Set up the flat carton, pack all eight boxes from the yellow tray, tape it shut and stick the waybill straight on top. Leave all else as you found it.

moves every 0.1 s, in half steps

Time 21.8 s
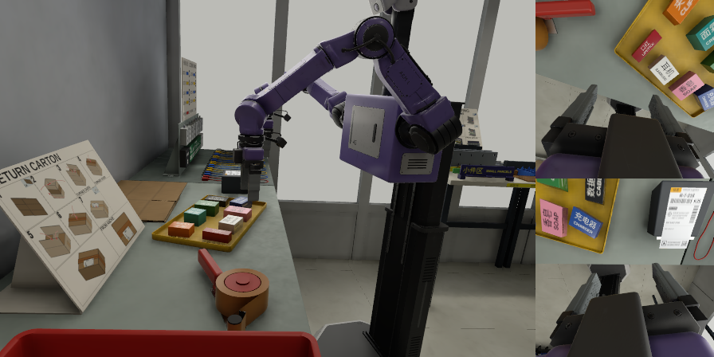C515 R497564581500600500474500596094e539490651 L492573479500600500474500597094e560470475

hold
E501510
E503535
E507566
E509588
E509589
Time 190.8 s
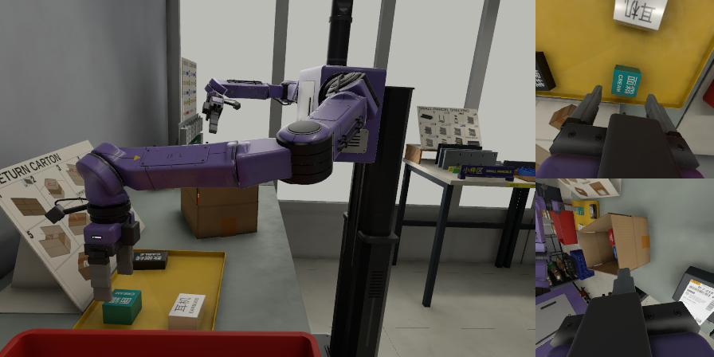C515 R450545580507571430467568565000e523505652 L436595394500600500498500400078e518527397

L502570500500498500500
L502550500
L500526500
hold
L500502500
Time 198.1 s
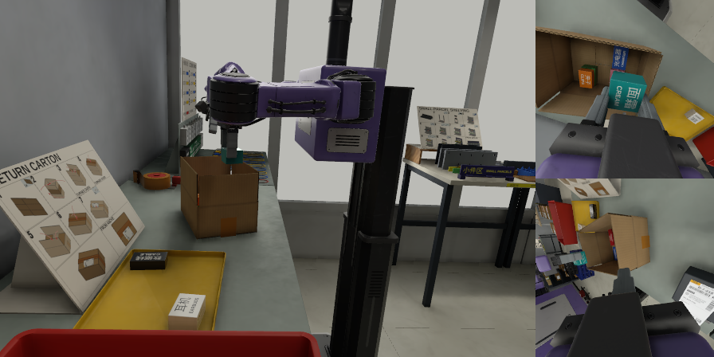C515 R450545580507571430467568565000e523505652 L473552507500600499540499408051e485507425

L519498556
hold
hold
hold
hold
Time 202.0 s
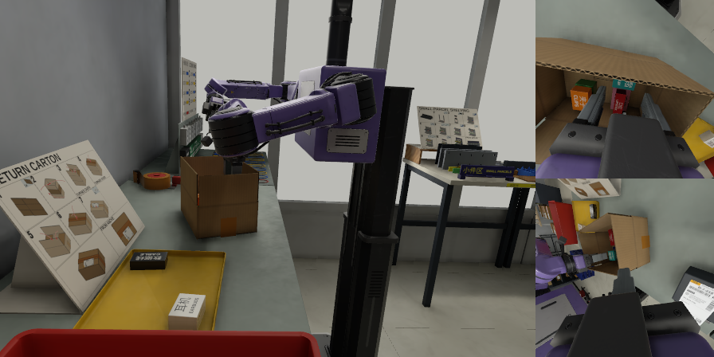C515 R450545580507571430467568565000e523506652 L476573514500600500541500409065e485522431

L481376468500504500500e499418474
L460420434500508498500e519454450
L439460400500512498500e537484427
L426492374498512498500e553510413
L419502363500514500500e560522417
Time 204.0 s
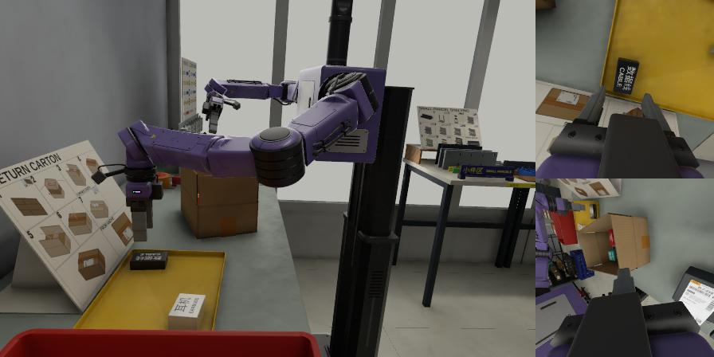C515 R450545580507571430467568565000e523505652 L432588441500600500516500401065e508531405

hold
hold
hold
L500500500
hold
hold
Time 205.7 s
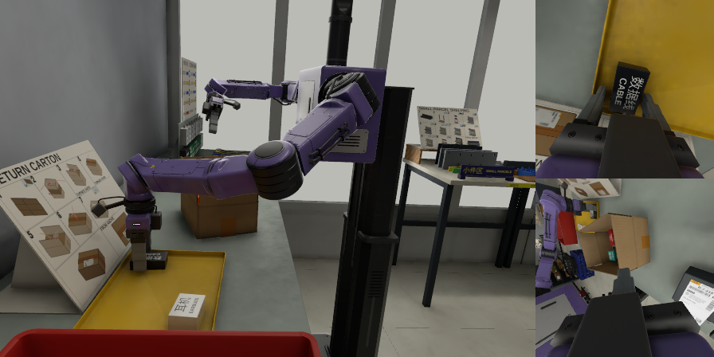C515 R450545580507571430467568565000e523505652 L431607442500600500519500402065e507538410

hold
hold
L500500500
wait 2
L502448502500500500490
L503398508e500464478
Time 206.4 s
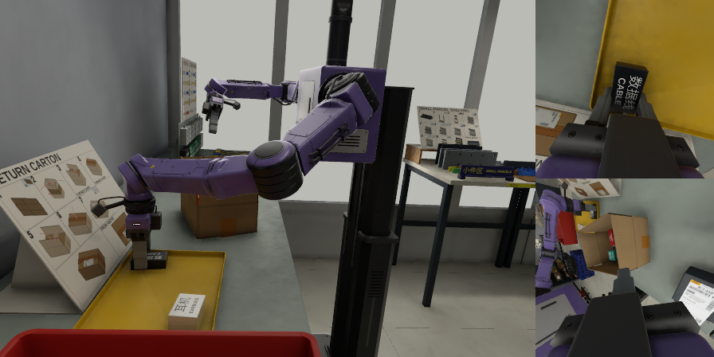C515 R449545580507571430467568565000e523505652 L431606442501600500519500402044e507538409

L507358527500496502500e494450475
L517358548500492500500e487454487
L522362566500488498500
L525368575500488498500
L526374583500486498500e465442509
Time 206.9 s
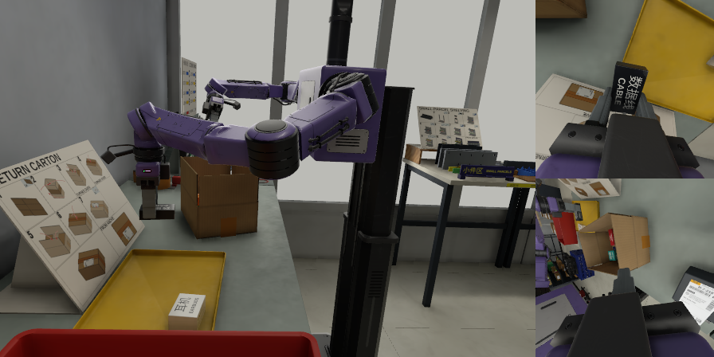C515 R450545580507571430467568565000e523505652 L434579450499600500524500403044e504526406

L531382589500486498500e462444516
L536402602500486498500e457454528
L541428615498490498500
L544458629498492498500
L547480639500494500500e446478561
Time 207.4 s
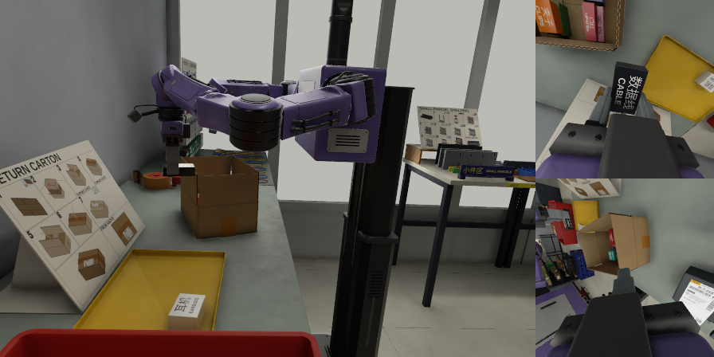C515 R450545580507571430467568565000e523505652 L442557474500600499533500406044e495516412

L548492645502494500500e447488569
L550496648502494500500e446494583
L550496646500494500500e447486591
L552496646500494500500e450482600
L550496646e458484602
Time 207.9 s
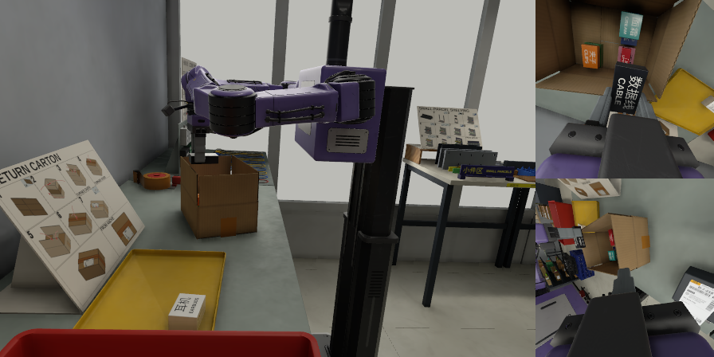C515 R450545580507571430467568565000e523505652 L453556506500600499538499407044e483513430

L550496646502496500500e463482613
L550496646502494500500e472488618
Re500502500 L549498637502494500500e481488617
L535496596
L517500548
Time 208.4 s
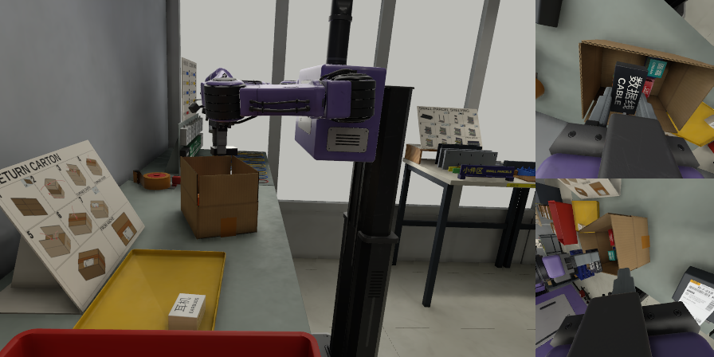C515 R450545580507571430467568565000e523505652 L463555537500600499541499409044e477509455

hold
hold
hold
hold
hold
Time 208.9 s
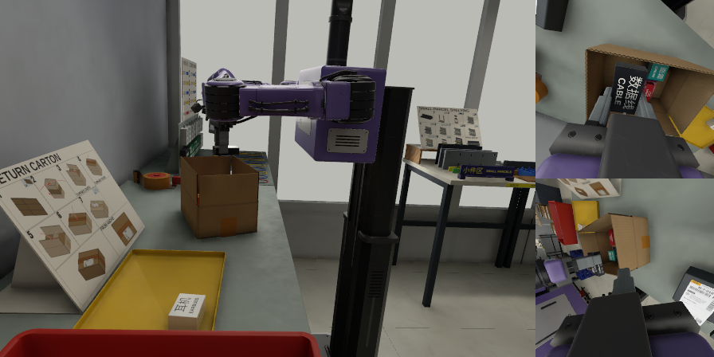C515 R449545580507571430467568565000e523505652 L464555538500600500541500409044e477509456

L500498502
hold
hold
hold
hold
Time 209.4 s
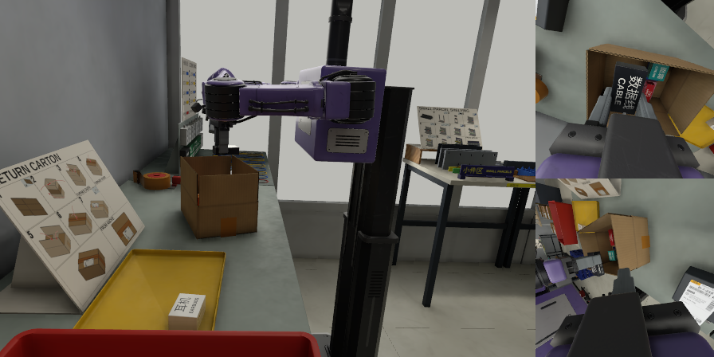C515 R450545580507571430467568565000e523505652 L464555538500600500541500409044e477509456

hold
L500546500
L500594500e506562501
L502634500e512588499
L500638500e518594500
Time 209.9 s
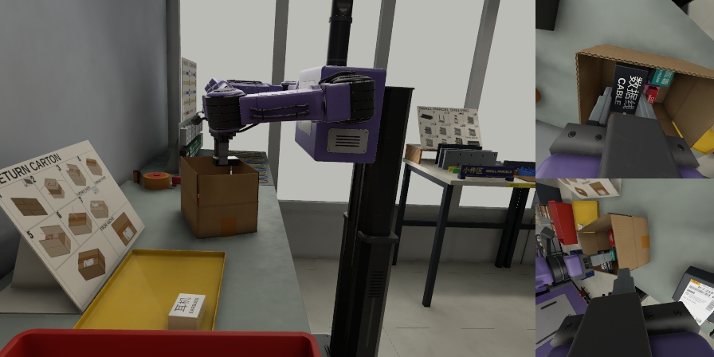C515 R450545580507571430467568565000e523506652 L464568538501600500541499409044e478517456

L500638500e522586502
L502638500e526584503
L502634500e527576507
L502626500e527570509
L500600498e523552506
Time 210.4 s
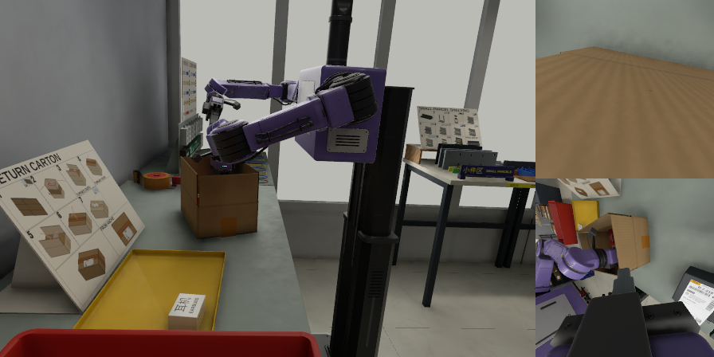C515 R450545580507571430467568565000e523505652 L464594538501600500541499409044e483535457

L500570498
L500534498
L500514500500498502515
L500502500
hold
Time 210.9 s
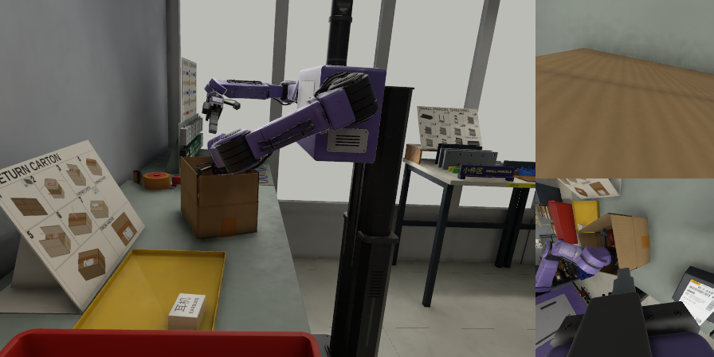C515 R450545580507571430467568565000e523505652 L464606538500600500542500409059e485539458

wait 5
L500500498
hold
hold
hold
L500444500e489476489
L498388500e475446488
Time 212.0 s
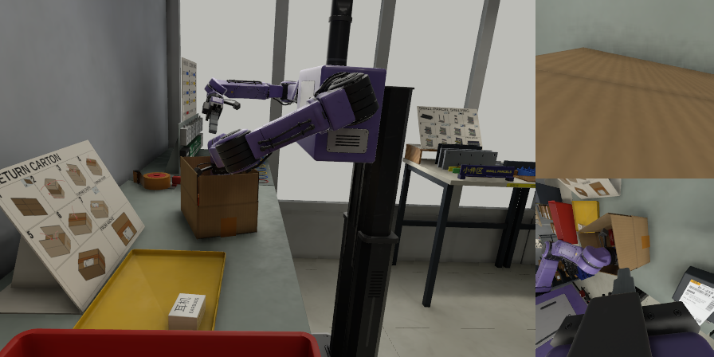C515 R450545580507571430467568565000e523505652 L464605538500600500542500409059e485539458

L498340500e467422485
L500336500e469412489
L502334500e472406495
L500340496500502498503e477400494
L501362472e484410476
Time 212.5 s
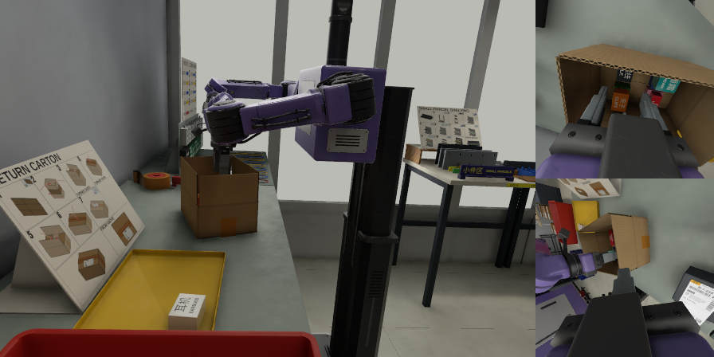C515 R450545580507571430467568565000e523505652 L463570538499600500541501409062e479520455

L502394442500506498507e495432447
L502440398498508498500e509466408
L503474364498512498507e526496374
L504498340498514498500e544514354
L504504334500516498507e561516351
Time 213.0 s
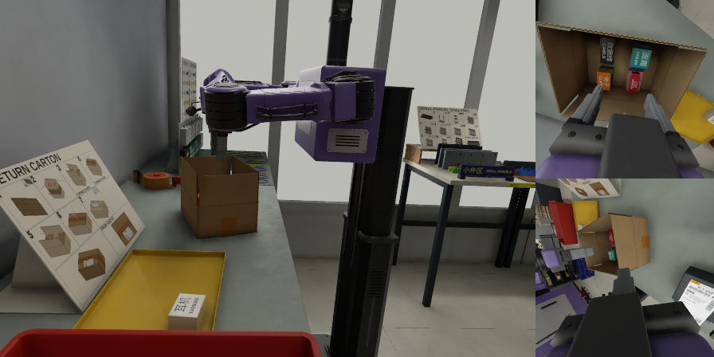C515 R449545580507571430467568565000e523505652 L464556516500600501535501406076e481513435

L506508334498516498500e574518359
L506508336498516500506e587516368
L506508336498516500500e600514377
L506508336498514500505e612508386
L506512334498514498500e618508401
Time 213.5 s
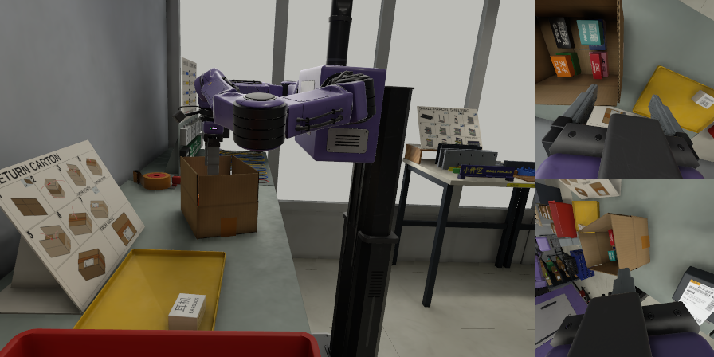C515 R450545580507571430467568565000e523505652 L465558481499600501524501403094e501516405

L506518334498514498500
L504528338498516498500
L504538340498516500500
L503546342498516500500
L505552344498514500500
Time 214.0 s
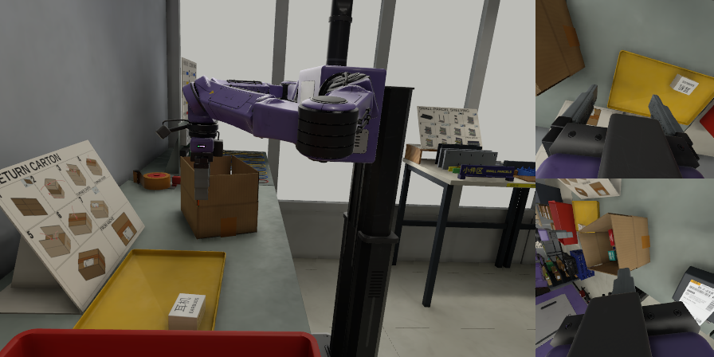C515 R450545580507571430467568565000e523505652 L466564445500600501513501401094e528515390

L505558346500514500500
L505564350500514500500
L504570352500512500500
L504574356498512500500
L504578356498512500500
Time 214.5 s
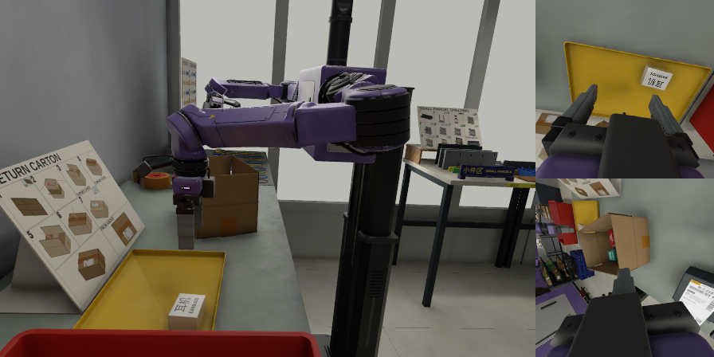C515 R450545580507571430467568565000e523505652 L466578412501600501503501400094e545510386

L503574366498512502500
L503552404
L502526454500504502500
hold
hold
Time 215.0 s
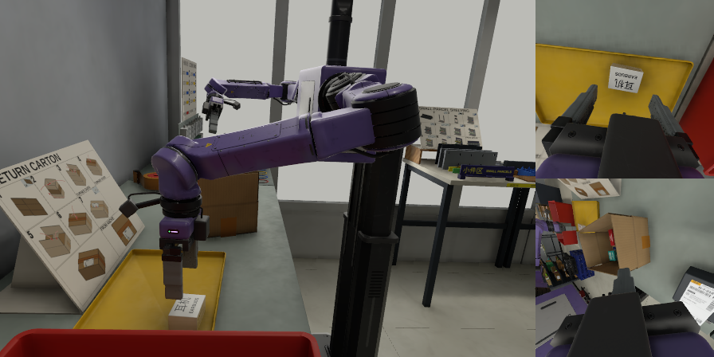C515 R450545580507571430467568565000e523505652 L467589394500600501497501400094e547510386

hold
hold
hold
L498530500
L496560500
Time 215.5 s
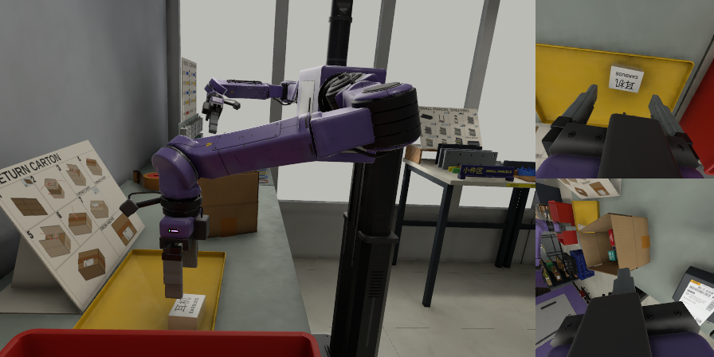C515 R450545580507571430467568565000e523505652 L467589394500600500497500400094e547510386

L496586502
L496586500
L498570500
L500550500
L502526500
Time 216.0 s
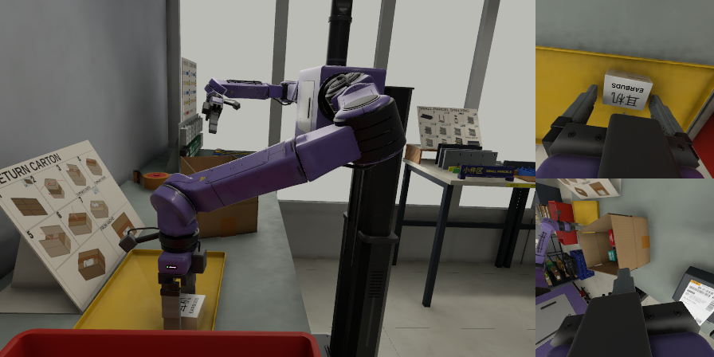C515 R449545580507571430467568565000e523505652 L466606394500600500497500400094e542515387

L500512500
hold
hold
hold
L500498500500500500466
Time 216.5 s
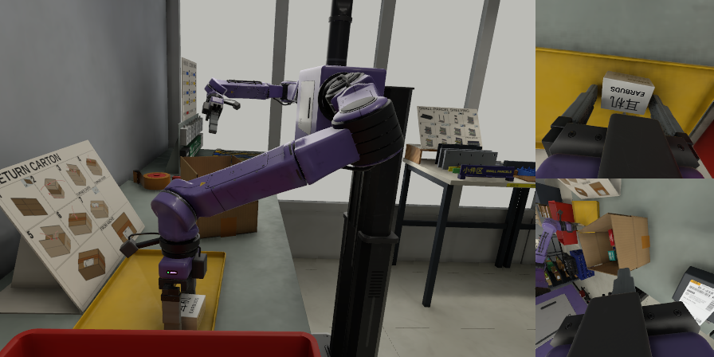C515 R450545580507571430467568565000e523505652 L466607394500600500497500400091e541515387

hold
hold
hold
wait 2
L501448508
L500402520500498500500
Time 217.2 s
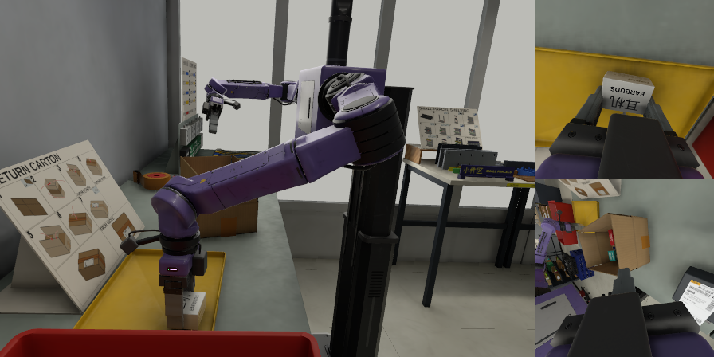C515 R449545580507571430467568565000e523505652 L466606394500600500497500400069e542515387

L499374552500494500500
L499388588500490498500
L498404618500488498500
L497412630500486498500
L497416636500484498500
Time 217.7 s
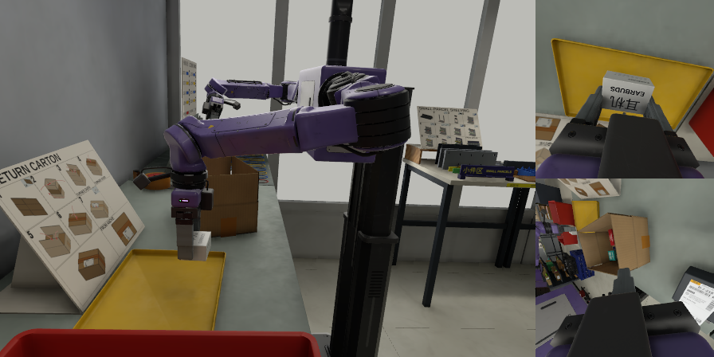C515 R450545580507571430467568565000e523505652 L466582412500600500504500400069e544510386

L499420639500484498500e451514507
L500424641500484500500e434520514
L500428643500484500500
L498430644500484500500
L496432646500484498500
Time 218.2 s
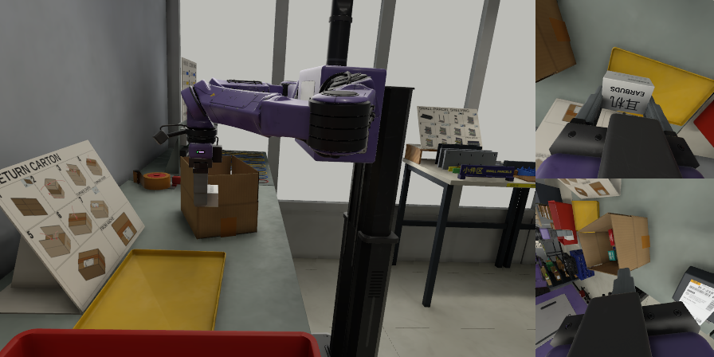C515 R450545580507571430467568565000e523505652 L465564446500600500518500402069e530513389

L498442648500484498500e385502547
L497454650500486500500e382498559
L499470653502486500500e382494573
L499484657502488500500e383492587
L499492659502488500500e388492602
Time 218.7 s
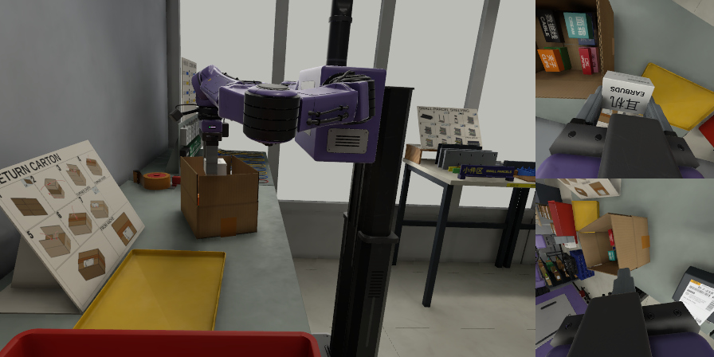C515 R450545580507571430467568565000e523505652 L465556476500600500527500404069e503512403

L499496659502488500500e397490610
L499496659502488502500e408486620
L499496659502488502500e419484629
L498496661502490502500e430484642
L498498661502490500500e443486647
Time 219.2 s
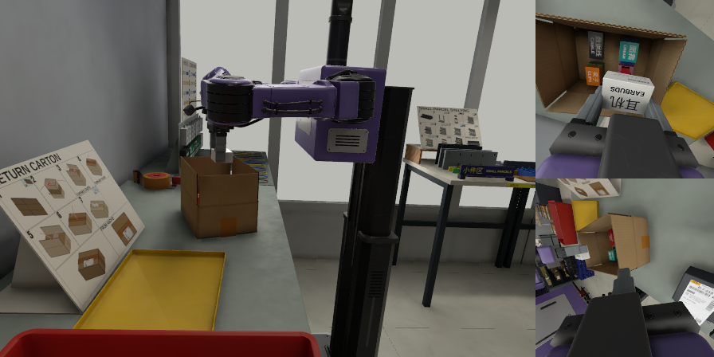C515 R450545580507571430467568565000e523505652 L465555514500600499536499407069e483509430

L498498661502490500500e460492647
L497498650502488500500e474494640
L500496606
hold
L499498512
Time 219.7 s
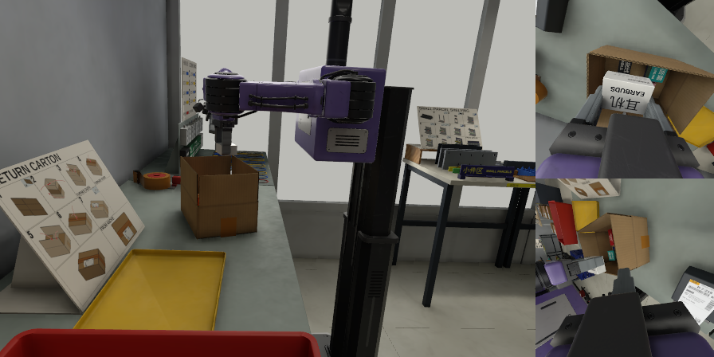C515 R450545580507571430467568565000e523505652 L465555539500600499541499409069e477506456

hold
L498500496502500500500
hold
hold
hold
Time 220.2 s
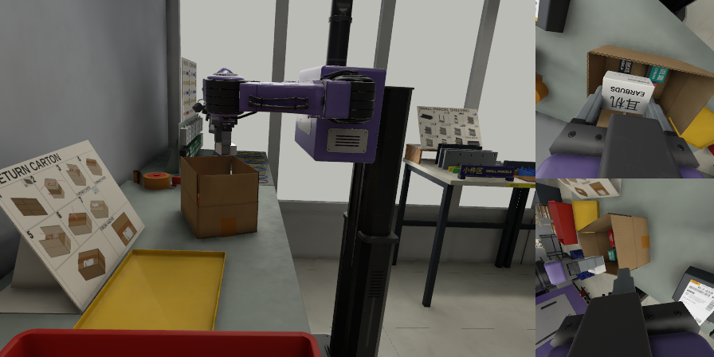C515 R449545580507571430467568565000e523505652 L464555539500600500542500409069e477507456

hold
L500552498
L500606500e506570497
L500650500e510596503
L500656500e516598504
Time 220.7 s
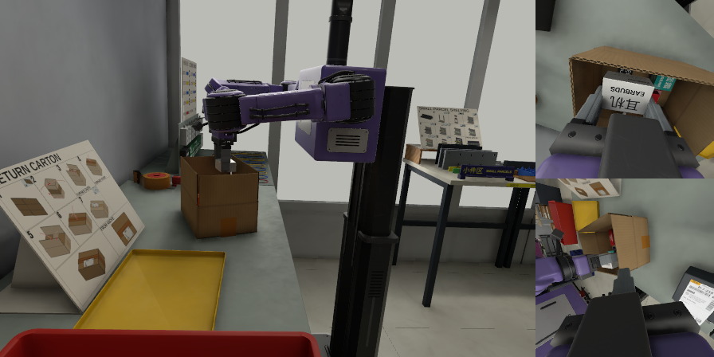C515 R450545580507571430467568565000e523505652 L464572539501600500542499409069e478516456

L500656500e522594504
L502648498e525588507
L502620498e523570506
L502582498e516544504
L500542500e508522503
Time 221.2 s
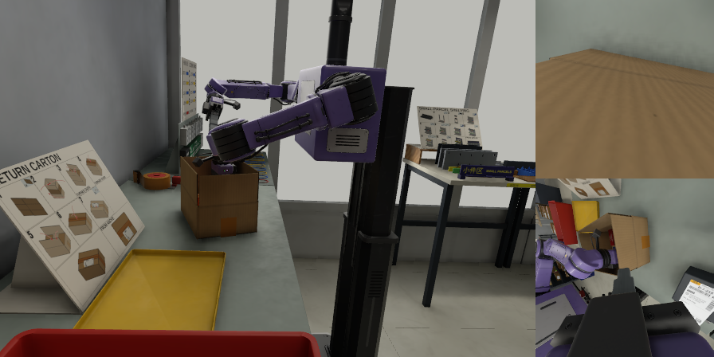C515 R450545580507571430467568565000e523505652 L464599538501600500541500409069e482533457

L500518500500500500514
hold
hold
hold
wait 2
L500456500
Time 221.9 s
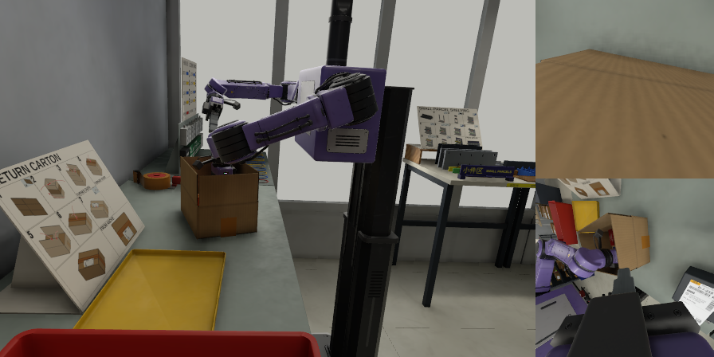C515 R450545580507571430467568565000e523505652 L464600539501600500541499409083e483534458

L500412500e485458490
L500374500e479436486
L500370500500500500500e481432492
L500368500e480422496
L500370500e484422498
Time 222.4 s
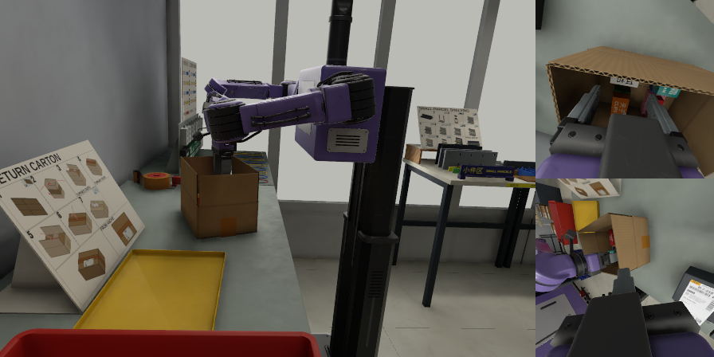C515 R450545580507571430467568565000e523505652 L464577539500600500542500409083e479521456

L500370500e488420499
L500376500e492422501
L502412500e496442504
Le498466504
hold
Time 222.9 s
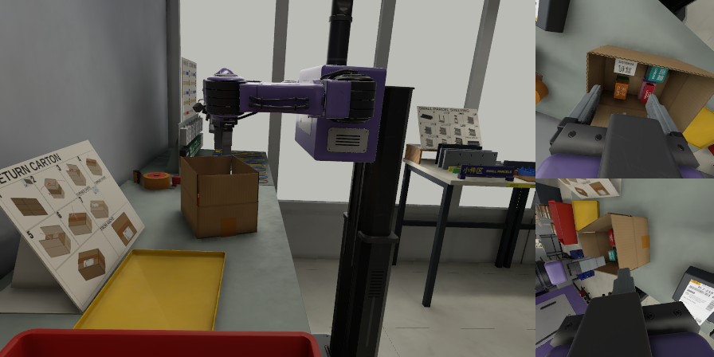C515 R450545580507571430467568565000e523505652 L465555538500600500541500409083e477507456

hold
hold
hold
B500500504
B500500513
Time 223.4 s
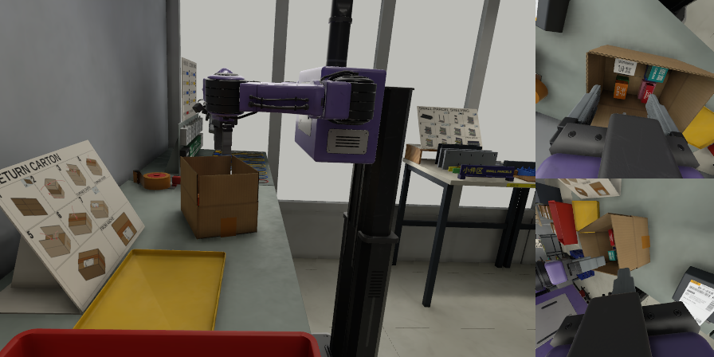C515 R449545580507571430467568565000e523506652 L465555538500600500542500409083e477507456

B500500524
R498500496 L498500498 B500500534
B500500543
B500500552
B500500560
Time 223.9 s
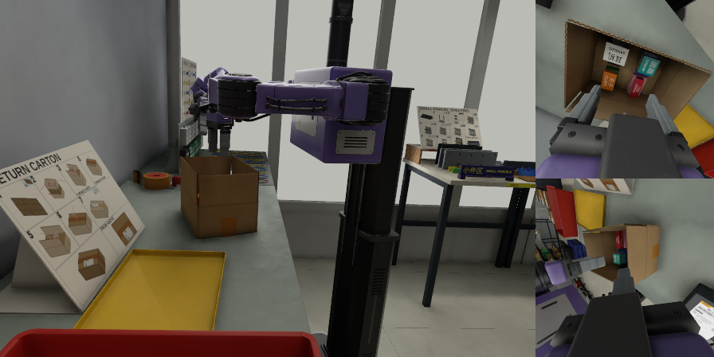C515 R442545563517571431458568560000e507506646 L463555525500600500554500416083e486507446

L500500498 B500500567
R501500498 B500500573
L501500496 B500500579
B500500583
R501498498 B500500587
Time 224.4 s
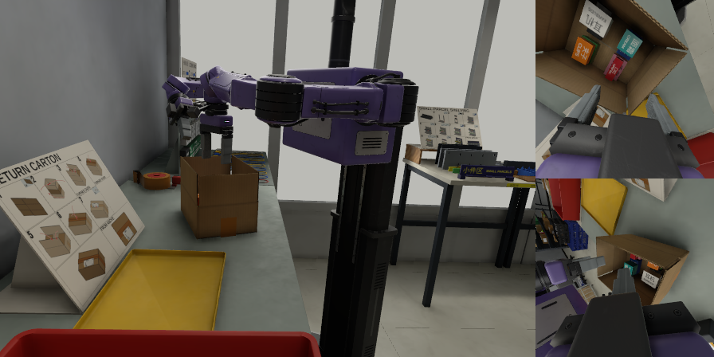C515 R436545534532571437445568549000e477506629 L465555501500600500572500431083e507507429

R501498498 B500500589
B500500591
R501500498 B500500590
B500500589
B500500586
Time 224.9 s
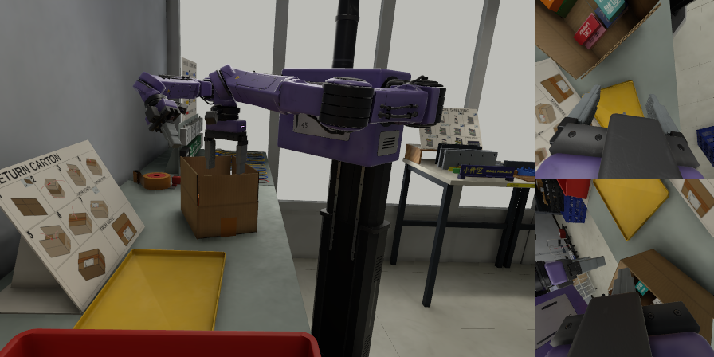C515 R439545492551571451432568528000e448506598 L477555470500600500591500458083e538507417

B500500583
B500500578
B500500573
B500500566
B500500558
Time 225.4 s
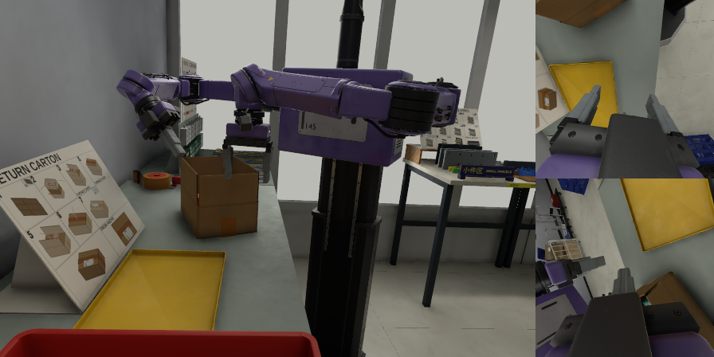C515 R450545462562571466427568510000e432506566 L493555451500600500598500483083e566507415

R499498503 B500500550
B500500541
L499498503 B500500532
R499500503 B500500521
B500500511
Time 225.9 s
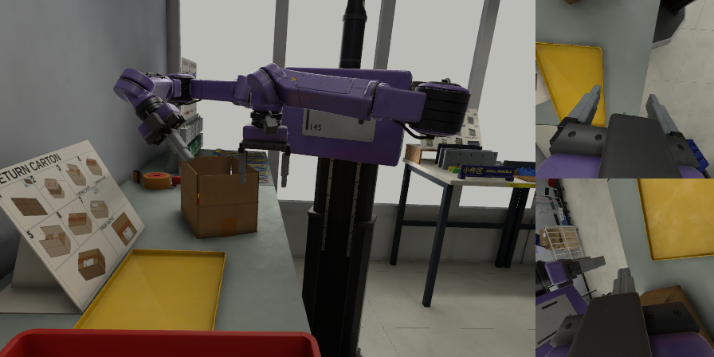C515 R458545450565571473427568502000e428506548 L501555444500600500600500494083e580507416

R497500503 L498500501 B496500503
B486500500
L499500503 B473500500
B459500500
B447500500
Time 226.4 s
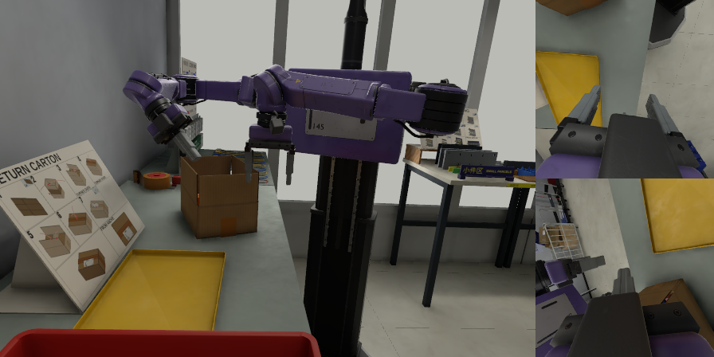C515 R462545459566571474427568501000e431506556 L505555454501600501600500495083e584507425

B438500500
B433500501
B431500501
B433500501
B438500501
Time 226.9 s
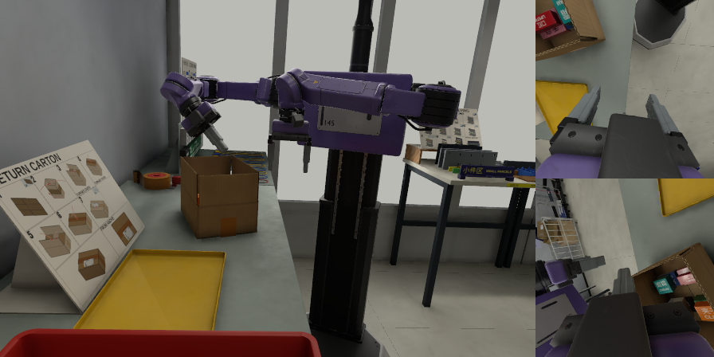C515 R474545491566571473427568501000e443506586 L518555485500600500600500495083e596507455

B447500501
B458500500
B471500500
B485500500
B496500496
